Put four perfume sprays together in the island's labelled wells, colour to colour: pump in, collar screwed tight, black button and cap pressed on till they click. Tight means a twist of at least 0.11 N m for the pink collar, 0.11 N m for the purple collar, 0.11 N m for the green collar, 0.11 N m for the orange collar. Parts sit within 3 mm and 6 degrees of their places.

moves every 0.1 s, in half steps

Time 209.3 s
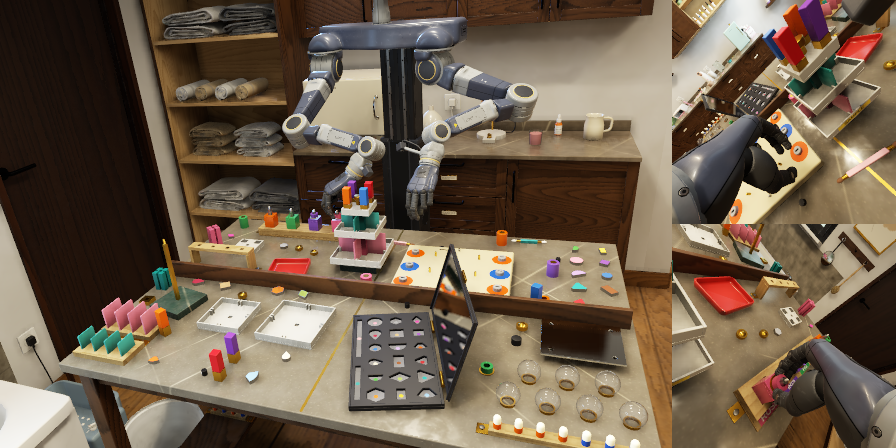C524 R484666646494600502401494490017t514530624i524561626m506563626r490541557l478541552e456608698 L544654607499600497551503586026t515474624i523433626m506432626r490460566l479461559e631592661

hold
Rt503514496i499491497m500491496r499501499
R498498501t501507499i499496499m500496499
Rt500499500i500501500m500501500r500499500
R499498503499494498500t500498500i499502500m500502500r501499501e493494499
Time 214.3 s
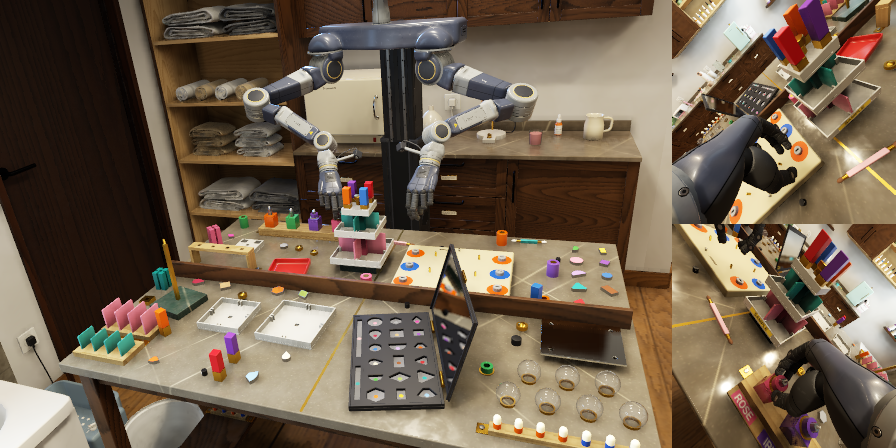C524 R484666646498600495500495400020t514528624i524563626m506563626r490540566l478539560e421586716 L544654607499600497551503586026t515474624i523433626m506432626r490460566l479461559e631592661

R500500500500598500500t502515496i499496498m500493497r500500497l501500497e558584469
R500498500498608501500t502518495i499493498m500491497
R500498500498612501500m500491496r500500497l501500497e593568447
R501500502501612502500i499492498m500490496r500500497l501501497
R501500502501610502500e603538450
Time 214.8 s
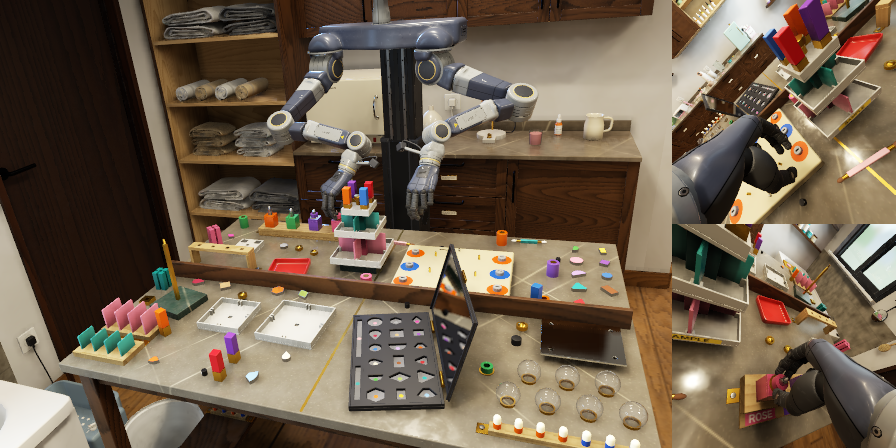C524 R484666646495600499416495446017t514530624i524562625m507563626r490540562l479540555e442606706 L544654607499600497551503586026t515474624i523433626m506432626r490460566l479461559e631592661

R499500503501610502500r500500497l500500498
R500498504501582502500t503516495r500500497l500500498
R501500506501536502500
R499498503500508500500r500501497l500501498
hold
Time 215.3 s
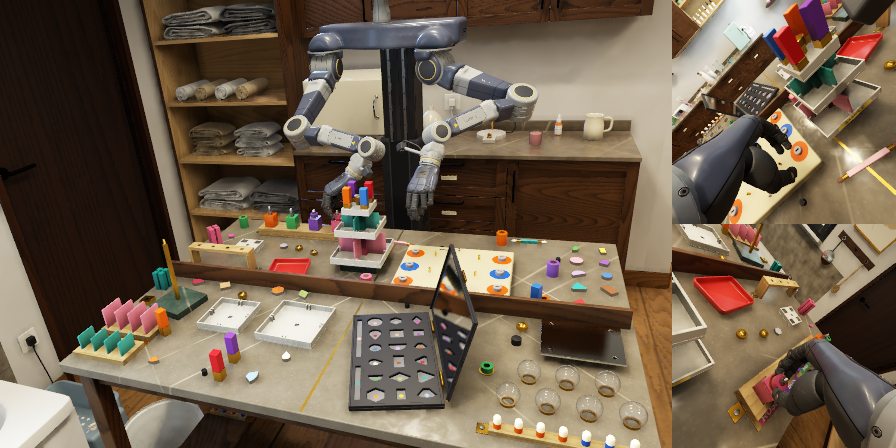C524 R484666646494600502401494491017t515530624i524562625m507563626r490540558l479540553e457610699 L544654607499600497551503586026t515474624i523433626m506432626r490460566l479461559e631592661

R499498503
Rt502513496i498494498m499491496r500501499l500501499
Rt501506498i499497499m499496498
Rt500499500i501500500m500501500r500500501l500500501
Rt500499500i501502500m501502500r500499501l500499501
